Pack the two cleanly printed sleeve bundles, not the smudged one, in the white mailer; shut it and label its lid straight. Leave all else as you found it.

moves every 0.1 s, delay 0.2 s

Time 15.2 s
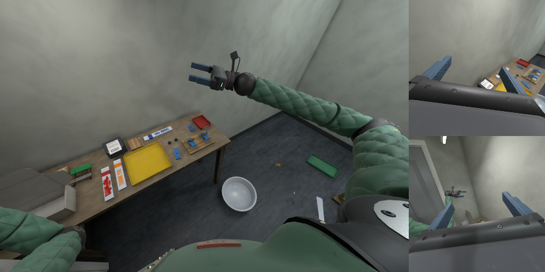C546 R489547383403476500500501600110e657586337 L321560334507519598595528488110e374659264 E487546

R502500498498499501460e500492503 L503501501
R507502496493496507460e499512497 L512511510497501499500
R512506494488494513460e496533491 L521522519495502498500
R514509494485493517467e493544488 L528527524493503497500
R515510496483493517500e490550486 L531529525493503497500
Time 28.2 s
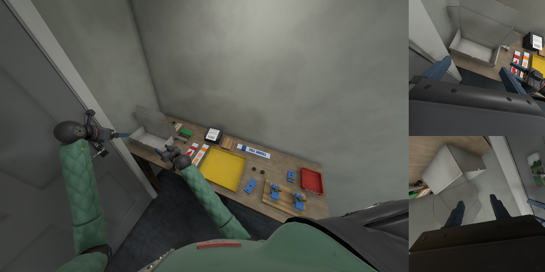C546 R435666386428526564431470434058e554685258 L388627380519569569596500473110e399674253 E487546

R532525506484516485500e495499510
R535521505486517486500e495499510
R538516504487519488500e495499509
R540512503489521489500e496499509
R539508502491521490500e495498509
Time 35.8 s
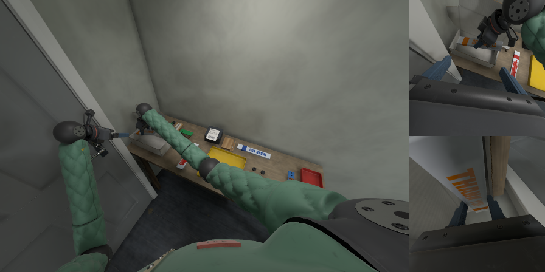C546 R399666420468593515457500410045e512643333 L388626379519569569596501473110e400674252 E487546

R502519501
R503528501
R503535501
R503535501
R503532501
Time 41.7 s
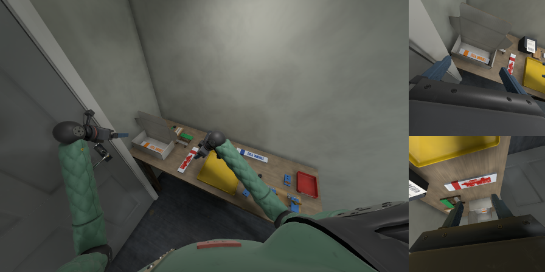C546 R495671379453586522459500409065e600676283 L387626380519569569596500473110e398674252 E487546

R557505498501500503500e540488475
R556506500501500502500e538486477
R556507502501500502500e536484478
R555508504501500502500e533484480
R556508506501500502500e531484482
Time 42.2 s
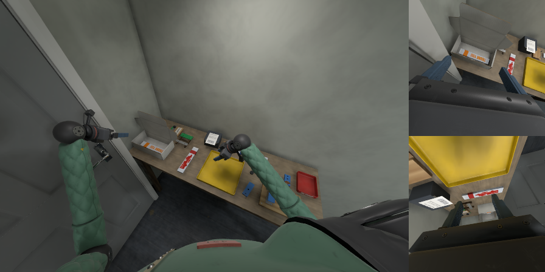C546 R524674378449583523459500409065e622669269 L387626380519569569596501473110e398674253 E487546

R555509508502500502500e527485484
R554510510502500503500e523486487
R554511512e520487490
R553511514501500502500e517488495
R551512516501500502500e514490499 L499499499
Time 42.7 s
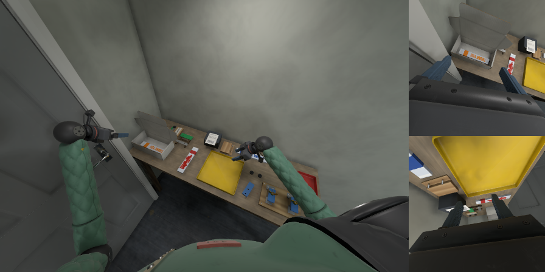C546 R550679381446580525459500409065e638661258 L387626380519569569596501473110e398674253 E487546

R550513518501500502500e511492502
R548512521502500502500
R547513524502501503500
R543513524
R540512522501500502500
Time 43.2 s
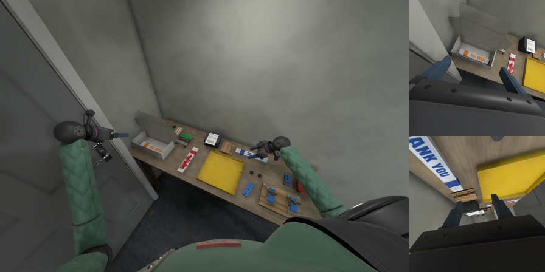C546 R580686392442577526459500409065e646655256 L387626380519569569596501473110e397674253 E487546

R529508516
R517505509
R507501504
hold
R499498498
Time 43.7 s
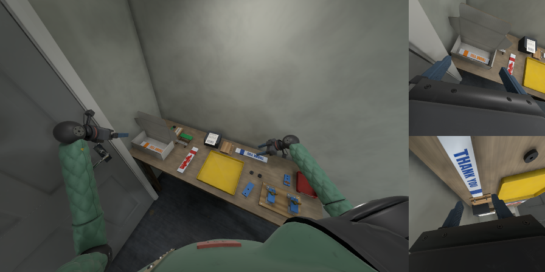C546 R597693402439574527459500409065e648653261 L387626380519569569596501473110e397674252 E487546

hold
R500498499
hold
R499499499
R498499499
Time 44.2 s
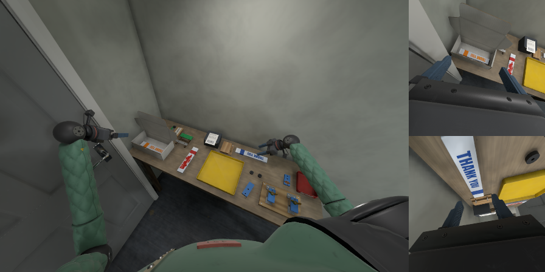C546 R598693402439575527459500409065e648653262 L387626380519569569596501473110e397674253 E487546

hold
hold
hold
R497503500
R495509501e490508506
R490518503
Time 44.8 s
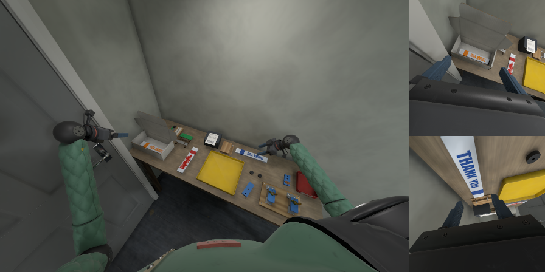C546 R598693402439575527459500409065e648653262 L387626380519569569596501473110e397674252 E487546

R487525505
R486528506501500500500
R487527506
R489523503
R491517503500501500500
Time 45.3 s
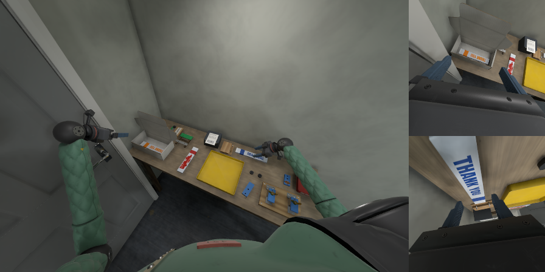C546 R593703405439574528459500409065e642658264 L387626380519569569596501473110e397674253 E487546

R495510501
hold
R500498499
R500498499500500500478
hold
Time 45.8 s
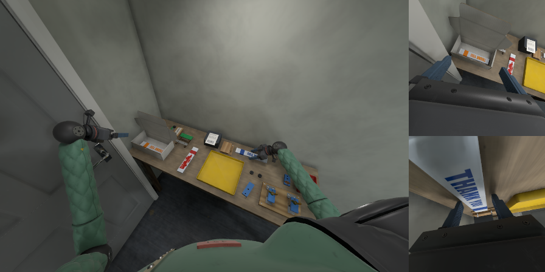C546 R589712406439574528458500409065e638660265 L387626380519569569596501473110e397674252 E487546

R499498499
hold
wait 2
R500498499500500499496
R500497499
R500492499
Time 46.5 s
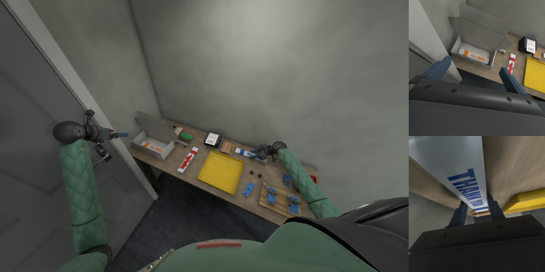C546 R589712406439574528458500409045e638660265 L387626380519569569596501473110e397674252 E487546

R499485499
R497474498501500500500
R494466497
R485463495502500499500
R475466494503500499500e498501501
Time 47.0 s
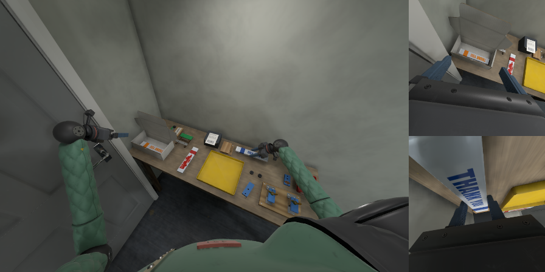C546 R589705406440575528458501409045e639659265 L387626380519569569596501473110e397674252 E487546

R462471491504500498500e491506500
R454476489504500497500e487509500
R448479489505500496500e485511501
R446481489505500496500e482513504
R446483490504500497500e479514506
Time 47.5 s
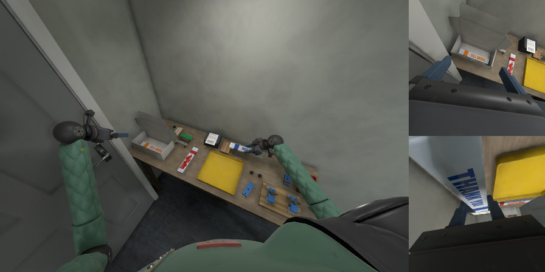C546 R572690402443575533458508410045e639660263 L387626380519569569596501473110e397674252 E487546

R446485490504501497500e475514509
R444486491503501497500e472515511
R443487491503500498500e469516513
R444489493503500498500e466516515
R443490493502500498500e463516516
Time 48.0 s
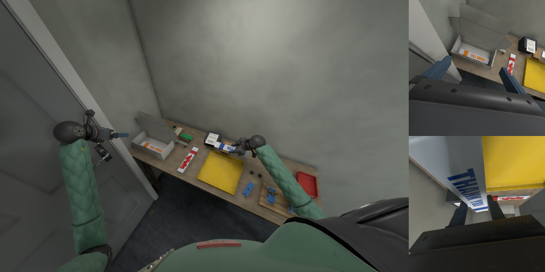C546 R544683398448576539458517411045e628667265 L387626380519569569596501473110e398674253 E487546

R443491494501500498500e461515518
R443492495501500498500e459514519
R444493496501501498500
R444494497501501498500
R444495498
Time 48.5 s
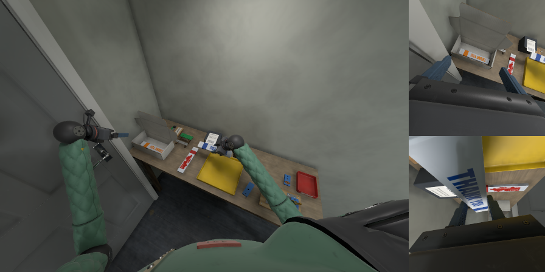C546 R514679395451577541458521411045e610674272 L387626380519569569596501473110e398674253 E487546

R443496499500500499500e451509521
R443497500499500499500e449507521
R444497502499500499500e450504521
R443497503499500499500
R443498504498501499500
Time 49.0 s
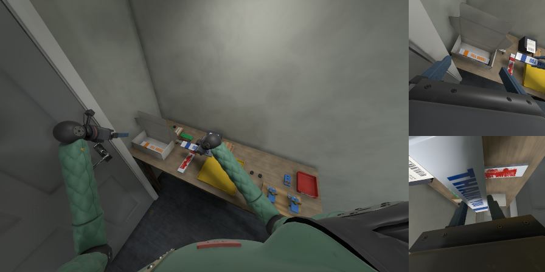C546 R485678395454579541458522412045e588679280 L387626380519569569596501473110e398674253 E487546

R445499506498501499500
R446499507498500500500
R445500509497500500500
R446500511496500500500e448490523
R445501513496500500500
